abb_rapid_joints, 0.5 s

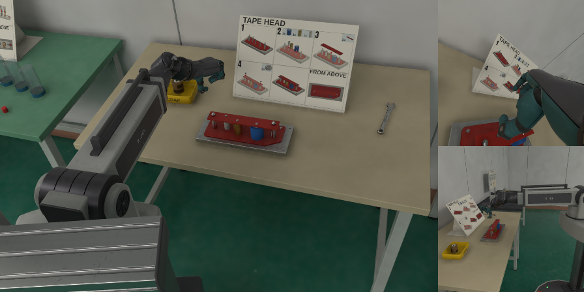R joints 15 87 16 -44 -47 56, 642 -257 194, 20 -26 -95, 58 -75 33, 36, tips 15 10 113, 15 85 114, 6 36 86, -9 31 78, -18 32 70. Torso joints 693. Base. Camera -508 -346 1058, 70 6 -71, -1 -100 -10
MoveAbsJ [15.4,87.1,16.2,-43.7,-46.5,56.0], vmax, fine, tool0;
g_MoveTo 35.6;
Set_thumb [15.3,9.8,112.9];
Set_index [14.9,84.8,113.7];
Set_middle [6.4,35.9,86.4];
Set_ring [-8.9,31.3,78.4];
Set_little [-18.0,31.9,70.0];
Set_torso [692.5];
Set_base [0.0,0.0,0.0];

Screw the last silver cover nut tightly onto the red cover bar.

Stop;
